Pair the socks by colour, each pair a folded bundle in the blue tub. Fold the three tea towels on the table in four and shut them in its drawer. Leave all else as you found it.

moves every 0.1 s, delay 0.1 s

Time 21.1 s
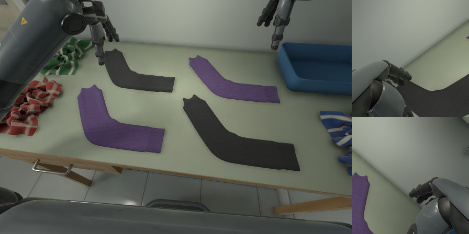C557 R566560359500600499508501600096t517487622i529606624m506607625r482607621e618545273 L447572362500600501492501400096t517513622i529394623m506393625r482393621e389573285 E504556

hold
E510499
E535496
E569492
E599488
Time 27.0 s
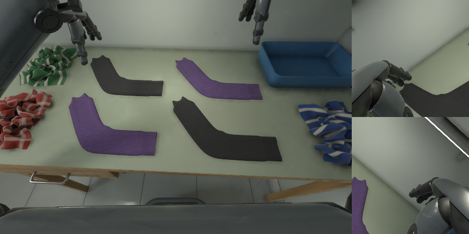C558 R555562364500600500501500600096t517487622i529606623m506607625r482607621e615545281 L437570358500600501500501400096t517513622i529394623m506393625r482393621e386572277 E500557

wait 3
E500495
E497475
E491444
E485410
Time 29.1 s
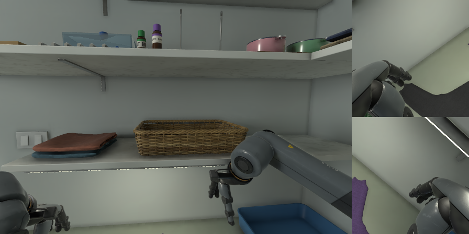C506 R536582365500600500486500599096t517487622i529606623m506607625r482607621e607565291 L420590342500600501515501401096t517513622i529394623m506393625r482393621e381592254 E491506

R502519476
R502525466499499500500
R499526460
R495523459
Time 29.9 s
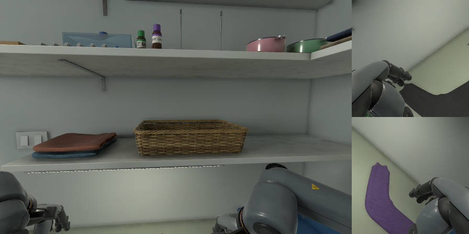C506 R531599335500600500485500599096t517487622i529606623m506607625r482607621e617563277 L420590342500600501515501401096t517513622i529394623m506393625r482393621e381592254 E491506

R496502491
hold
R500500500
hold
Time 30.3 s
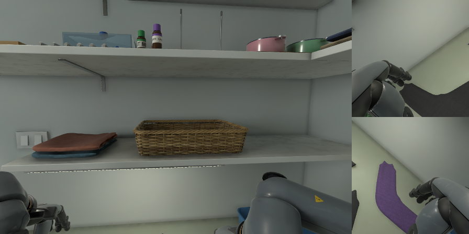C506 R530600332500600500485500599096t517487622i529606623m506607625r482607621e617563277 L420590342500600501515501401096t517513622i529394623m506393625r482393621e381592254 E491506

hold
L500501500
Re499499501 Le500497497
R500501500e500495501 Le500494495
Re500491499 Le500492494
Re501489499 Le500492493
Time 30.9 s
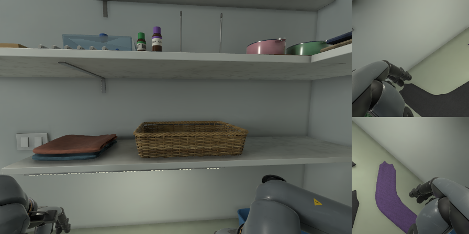C506 R529603332500600500485500599096t517487622i529606623m506607625r482607621e617564277 L420594342500600501515501401096t517513622i529394623m506393625r482393621e380593252 E491506

Re500488499 Le500490492
Re501486499 Le500489492
R500500500e500486500 Le500488491
Re500487500 Le500488491
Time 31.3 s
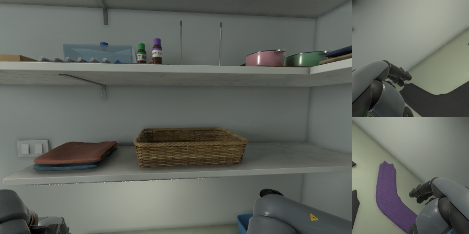C506 R529612332500600500485500599096t517487622i529606623m506607625r482607621e617568276 L419602342500600501515501401096t517513622i529394623m506393625r482393621e381597249 E491506

Re500488500 Le501488492
R500500500e500489500 Le501489493
Re500490500 Le501490494
Re500492500 L500500499e500492495
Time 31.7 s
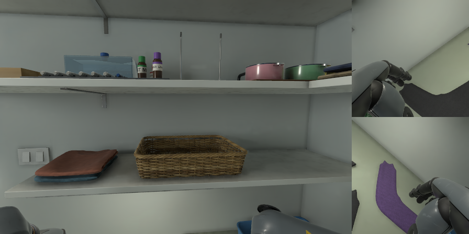C506 R529619332500600500485500599096t517487622i529606623m506607625r482607621e617570276 L419610342500600501515501401096t517513622i529394623m506393625r482393621e381599246 E491506

Re500494501 Le500493496
R500499500 L500499500
hold
hold
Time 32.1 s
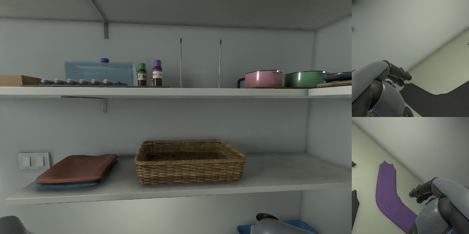C506 R529622332500600500485500599096t517487622i529606623m506607625r482607621e617571276 L420613342500600501515501401096t517513622i529394623m506393625r482393621e381601245 E491506

hold
E500502
E503519
E507548
E513583
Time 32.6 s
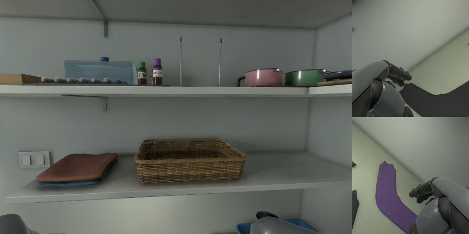C508 R530621331500600500486500599096t517487622i529606623m506607625r482607621e618570275 L420611342500600501514501401096t517513622i529394623m506393625r482393621e381600246 E492508

E518613
E521631
E521635
E519624
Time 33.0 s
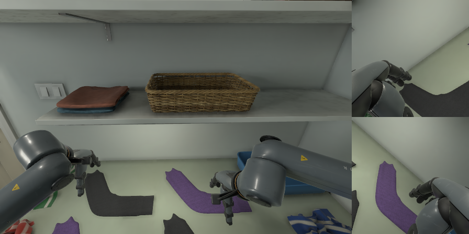C536 R538610330500600500494500600096t517487622i529606623m506607625r482607621e621559267 L430600349500600501506501400096t517513622i529394623m506393625r482393621e383588256 E496535

E515599
E510563
hold
hold
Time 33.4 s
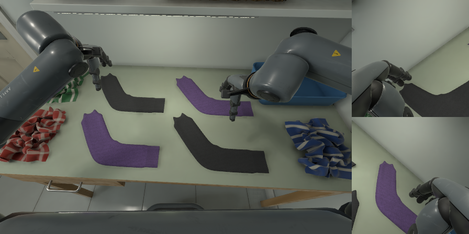C560 R545601332500600500500500600096t517487622i529606623m506607625r482607621e623550264 L438592359500600501500501400096t517513622i529394623m506393625r482393621e385580269 E500559

hold
hold
hold
hold
R495502498500499500500t500501501i500499501m500498500r500498500 L496503497500502500500t500499500i500501500m500502500r500502500
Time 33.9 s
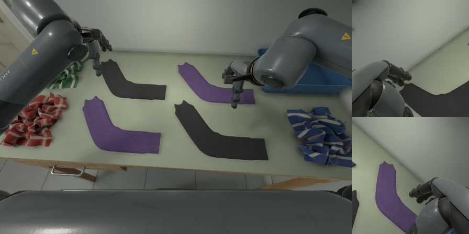C561 R545601332500600500500500600096t517487622i529606623m506607625r482607621e624550264 L438591359500600501499501400096t517513622i529394623m506393625r482393621e385580269 E500560

R489504495500498500500t500507502i499493501m500493500r501493500 L491508494500505500500t500493502i499507501m500507500r501507500
R480508490500496499500t500511501i499489501m500488500r501488500 L484516489500509500500t500489501i499511501m500512500r501512500
R472512487500494499500t500514501i499486501m500488500r501488500 L477523484500513499500t500486501i499514501m500512500r501512500
R468514485501493500500t500513500i499488500m500488500r501488500 L473526482500514499500t500487500i499513500m500512500r501512500
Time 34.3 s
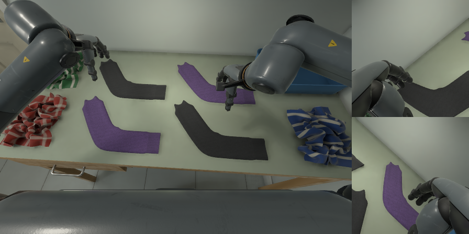C561 R537604329500600500495500600080t517498624i528594625m506596625r483595621e621556269 L432598355500600501486501401080t517502624i528406625m506404625r483404621e381580259 E500560

R468514485501492500500t500512500i499488500m500488500r501488500 L473526483500514500500t500488500i499512500m500512500r501512500
R468515485500492500500t500513500i499489500m500488500r501488500 L474526483500515500500t500487500i499511500m500512500r501512500
R469515486500493500500t500506500i499490500m500488500r501489500 L474526483499515500500t500489500i500505500m500512500r501511500
R469514485500493500500t500504500i500495500m500495500r500495500 L473526482499514500500t500496500i500505500m500505500r500505500
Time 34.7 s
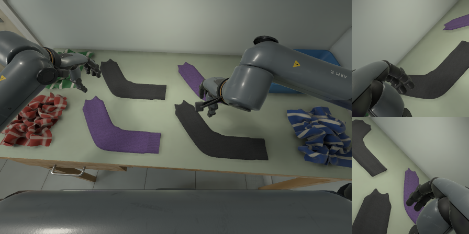C561 R523611322501600500483500599052t517512624i527580625m506581625r484581621e615566278 L420610347500600500464500407051t517487624i527419625m506419625r484419621e378580243 E500560

R469513486500493500500t500503500i500497500m500496500r500496500 L475525483500514500500t500497500i500504500m500504500r500504500
R477510489500495500500m500498500 L481519487500511500500t500499500i500502500m500501500
R486506493500497500500t500499500m500499500 L489511492500507500500t500489498i500506499m500504499
R495503497t500505500i500496500m500498500 L495505497t500499500i500501500m500501500
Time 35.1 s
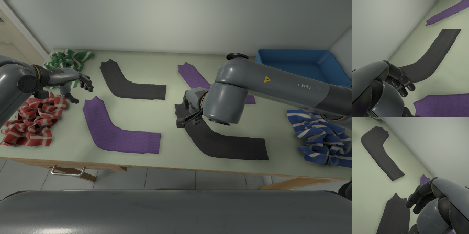C561 R513615318501600500476500597046t517514624i526577625m506578625r485577621e608572283 L412618342500600501450501414043t517483623i526423625m506423624r485423621e378579235 E500560

Rt500502500i500499500m500499500 Lt500492499i500506499m500503499
R500500500t500505500i500498500m500498500 Lt500504501i500498501m500499501
Rt499500500i500502500m500501500 Li500498500m500499500
Rm500501500
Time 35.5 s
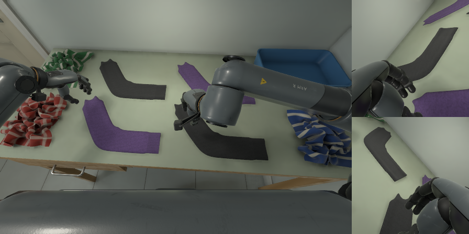C561 R512616318501600500476500597041t517518624i526575625m506576625r485577621e608572284 L411618342500600500449500414041t517481624i526424625m506423625r485423621e378579235 E500560

R500500499499500501500t500499500m500501500
R498502496497500502500
R495504492494501504500
R492506487491502506500e500503498
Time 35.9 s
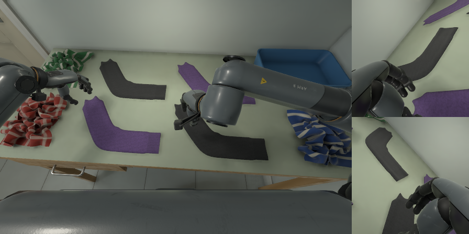C561 R511616316497600496476504597043t517517624i526577625m506577625r485577621e608573283 L411618342500600500449500414043t517483624i526423624m506423624r485423621e378579235 E500560

R489506483488503508500e500502498
R486507478485504510500e499503498
R484506475482506512500e499504498
R482504472478508513500e499505499
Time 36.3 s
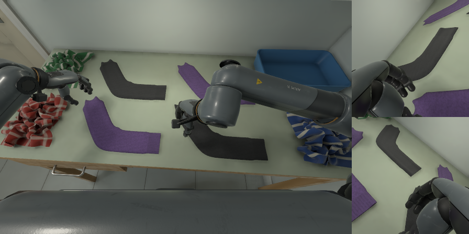C561 R505620306482595475481522596043t517517624i526577625m506577625r485577621e607575282 L411619342500600500449500414043t517483624i526423624m506423624r485423621e378580235 E500560

R480501469475509514500e498506498
R478497468472512515500e498507497
R477492468468514515500e498507497
R475487469465516515500e498508497
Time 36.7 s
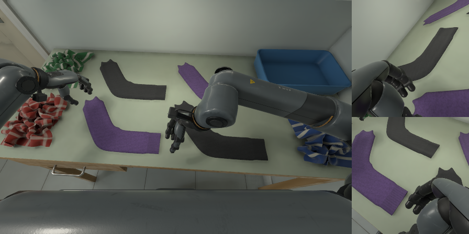C561 R494618291456571445488556582043t517517624i526577625m506577625r485577621e606578282 L411619342500600500449500414043t517483624i526423624m506423624r485423621e378580235 E500560

R475482473461519515500e498508496
R475477479458521513500e498508497
R475472487455523512500e497509497
R474468495452524512500e497510496
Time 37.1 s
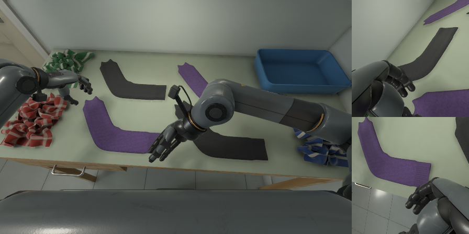C561 R482606281426520435492592537043t517517624i526577625m506577625r485577621e605581281 L411619342500600500449500414043t517483624i526423624m506423624r485423621e378580235 E500560

R475466506450525511500e496510495
R475465516449526510500e495510496
R475464525448527511500e495510497
R475464533449528512500e493510499
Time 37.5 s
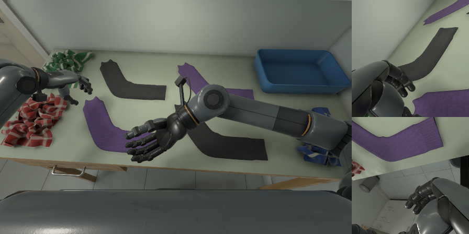C561 R470589289409469475477592469043t517517624i526577625m506577625r485577621e603585280 L411619342500600500449500414043t517483624i526423624m506423624r485423621e378580235 E500560

R476466538453528512500e492510501
R480472537460527511500e491508502
R484479534465526508500e491507503
R488487531468525505500e490506504
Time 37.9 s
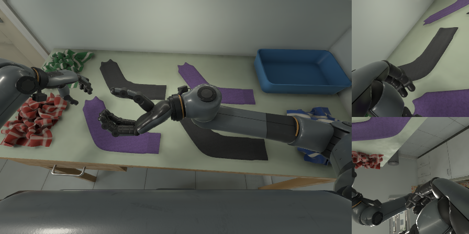C561 R461576307417458536445554437043t517517624i526577625m506577625r485577621e599588281 L411619342500600500449500414043t517483624i526423624m506423624r485423621e378580235 E500560

R492495528468523502500
R497505527466522499500e490504505
R501514526463521498500
R504525522458520496500
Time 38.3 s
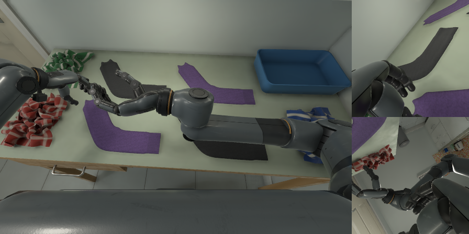C561 R460581322439494579422516440043t517517624i526577625m506577625r485577621e594590284 L411619342500600500449500414043t517483624i526423624m506423624r485423621e378580235 E500560

R506533516454520495500e490504506
R508538508453519494500e489505504
R510538500454517493500e490504503
R510536492456515493500
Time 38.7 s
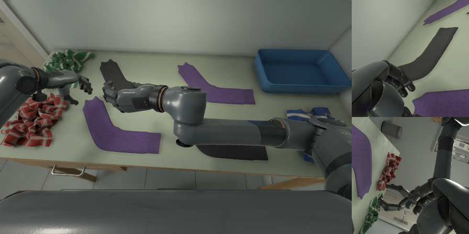C561 R464597325460548578409491459043t517517624i526577625m506577625r485577621e590592286 L411619342500600500449500414043t517483624i526423624m506423624r485423621e378580235 E500560

R510533486459514493500
R510529481463513492500
R510524478467511491500
R510519477471510491500
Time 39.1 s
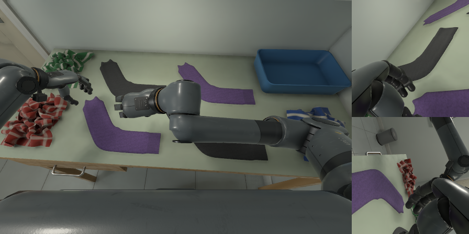C561 R469612316480588544402485485043t517517624i526577625m506577625r485577621e587593287 L411619342500600500449500414043t517483624i526423624m506423624r485423621e378580235 E500560

R509515477474509492500
R509511478478507492500
R508508481482505493500
R507506483485504494500
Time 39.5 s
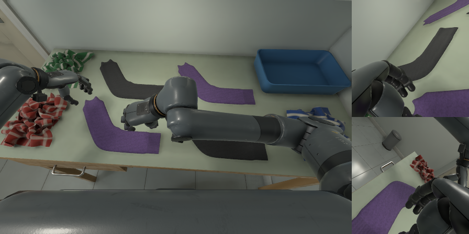C561 R474618305495599510400495501043t517517624i526577625m506577625r485577621e586593288 L411619342500600500449500414043t517483624i526423624m506423624r485423621e378580235 E500560

R505504486489503495500
R504502491492502496500
R502501495
R501500498498501499500
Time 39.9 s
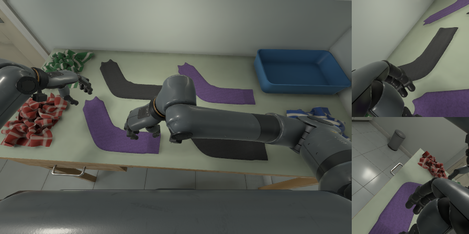C561 R475619301499600501400499504043t517517624i526577625m506577625r485577621e585593288 L411619342500600500449500414043t517483624i526423624m506423624r485423621e378580235 E500560

R500500499
hold
hold
R500504501 L501504500
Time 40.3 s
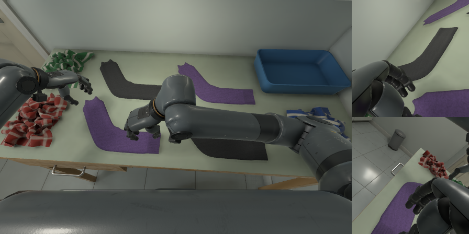C561 R475619301500600500400500505043t517517624i526577625m506577625r485577621e585594288 L411619342500600500449500414043t517483624i526423624m506423624r485423621e378580235 E500560

R500510501 L501510500
R500518502 L501518501
R499525502 L501525502
R499529502 L501529503
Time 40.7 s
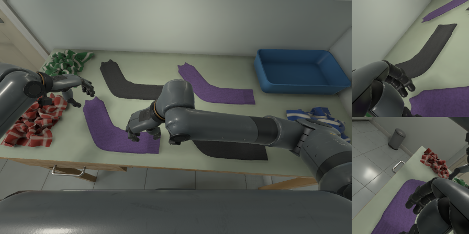C561 R475626301500600500400500505043t517517624i526577625m506577625r485577621e585595286 L411626342500600500449500414043t517483624i526423624m506423624r485423621e379582235 E500560

R499528502 L501528503
R499521502501500500500 L501521502500500500500
R500513501 L501513500
R500506500 L500505500
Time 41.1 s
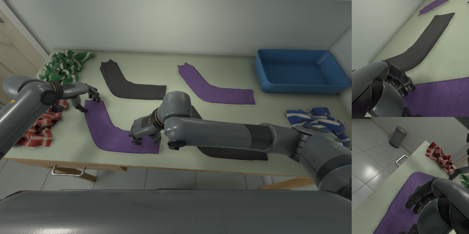C561 R475636302500600500400500504043t517517624i526577625m506577625r485577621e585598283 L412636343500600500449500414043t517483624i526423624m506423624r485423621e381585236 E500560

hold
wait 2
R500501500 L500501500
R500502500 L500503500
R500503500 L500504500
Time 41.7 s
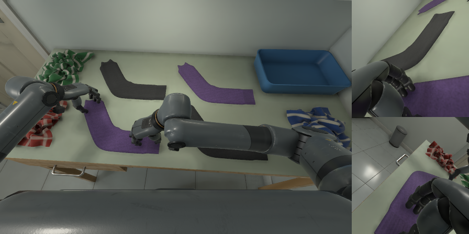C561 R475637302500600500400500504043t517517624i526577625m506577625r485577621e585598283 L412637343500600500449500414043t517483624i526423624m506423624r485423621e381586236 E500560

R500503500 L501503500
R500502500
hold
hold
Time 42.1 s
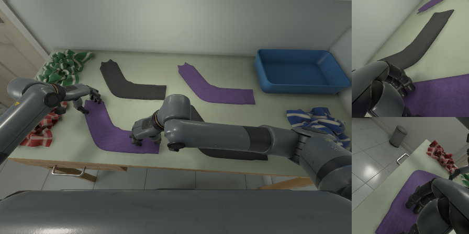C561 R475638302500600500400500504043t517517624i526577625m506577625r485577621e585598283 L412637343500600500449500414043t517483624i526423624m506423624r485423621e381586236 E500560

R500501500 L500501499m500500501
R500502500 L500502499
R500502500 L500503500
R500502500 L500504500i500500501
Lt499500500
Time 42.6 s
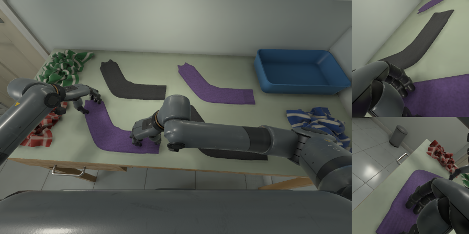C561 R474638302500600501400500504043t517517624i526577625m506577625r485577621e585598283 L412637344500600501449501414043t517483624i526423624m506424625r485423621e381586236 E500560

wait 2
Li500499500m500499500
Rt500503500i500497500m500497500r500497500 Lt500497500i500504500m500503500r500503500
Rt500505500i499495500m500495500r500495500 Lt500495500i499507500m500505500r500505500
Rt500505500m500495500r500495500 L500503499r500505500
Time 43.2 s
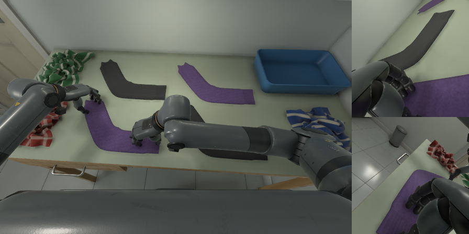C561 R474638302500600501400500505040t517518624i526575625m506575625r485575621e585599283 L412637344500600501449501414040t517482624i526425625m506425625r485425621e381586236 E500560

Rt500505500i499494500m500495500r500495500 Lt500495500i499508500m500505500r500505500
Rt500505500i499494500m500495500r500495500 Lt500495500i500502499m500505500r500505500
Rt500505500i499494500m500495500r500495500 Lt500495500m500505500r500505500
R501502501t500505500i499493500m500495500r500495500 Lt500495500m500506500r500505500
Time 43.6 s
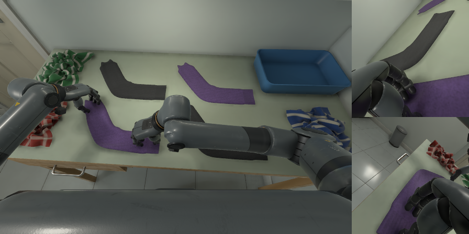C561 R474638302500600500400500504030t517523624i526570625m506569625r486568621e585599283 L412637344501600501449501414032t517478624i526428625m506431625r486432621e381586236 E500560

Rt500505500i499492500m500495500r500495500 Lt500494500m500506500r500505500
Rt500505500i499491499m500495500r500495500 Lt500493499m500506499r500505500
Rt500505500i500497499m500495500r500495500 Lt500494499m500501499r500505500
Rt500506500m500495500r500495500 Lt500494499r500505500
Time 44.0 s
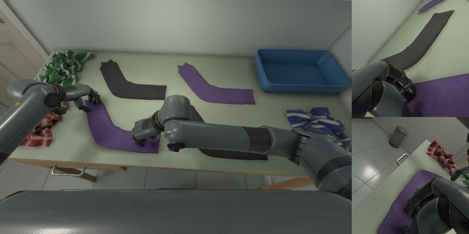C561 R474638302500600500400500504019t517529624i525566626m506563625r486562621e585599283 L412637343500600501449501414025t517473624i526429625m506434625r486438621e381586236 E500560

Rt500506500m500494500r500494500 Lt500495500r500505500
Rt500507500m500494500r500494500 Lr500506500
Rt500507499m500494499r501494500 L499503500t500495500r501506500
Rt500508499m500494499r501494500 Lt500494499r501506500
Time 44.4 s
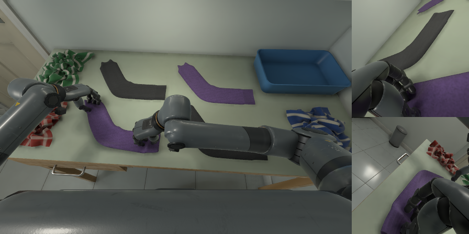C560 R475638302500600501400500504012t517534624i525567625m506557625r487555621e585598283 L412637343500600500449500414023t516470624i526428625m506433624r487444621e381586236 E500560

Rt500508499m500494499r501494500 Lt500493499r501506500
Rm500495500r501494499 Lt501492498i500503500m500502500r499490500
Rt500506500m500495500 Lt502483494i499509498m500505498
Rt500507500m500494500 Lt503475489i499515496m500508497r499490499
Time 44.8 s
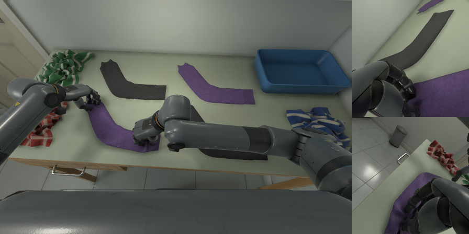C561 R474638302500600501400500504004t516538625i525567625m506552625r487548621e585598283 L412637343500600500449501414013t517462622i526430624m506434624r486440621e381586236 E500560

Rr500499500 Lt503477490i499515496m500508498
Rt502515495i499492498m500494497r500503500 Lt502487494m500505499
Rt503526489i499485496m500491495r500502500 Lm500505499r500501500
Rt504533484i498482494m500488493r500501500 Lt502488494i499510497m500506498
